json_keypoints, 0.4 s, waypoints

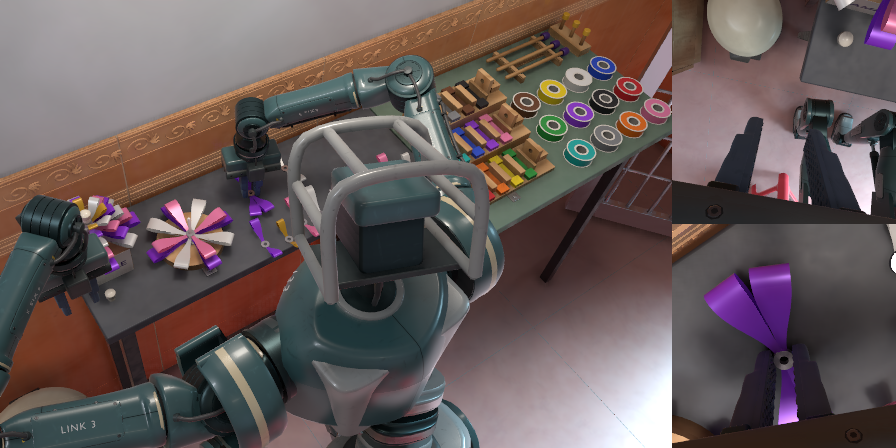R 488 -118 795, -1 0 -100, -32 -95 0, 15. L 340 305 949, 1 0 -100, -6 -100 0, 35. Base. Camera -297 422 1943, 42 -44 -79, -61 -78 11
{"right": {"points": [488.9, -117.8, 915.3, 494.0, -101.0, 795.3, 482.6, -134.6, 795.4]}, "left": {"points": [339.3, 305.2, 1068.9, 338.6, 277.6, 948.9, 341.7, 332.2, 948.8]}, "base": [0.0, 0.0, 0.000]}

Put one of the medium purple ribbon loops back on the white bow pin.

{"right": {"points": [488.3, -114.4, 969.4, 492.8, -98.6, 849.4, 482.4, -130.0, 849.5]}, "left": {"points": [339.0, 304.9, 1068.6, 338.2, 277.5, 948.6, 341.2, 332.2, 948.6]}, "base": [0.1, -0.2, 0.000]}
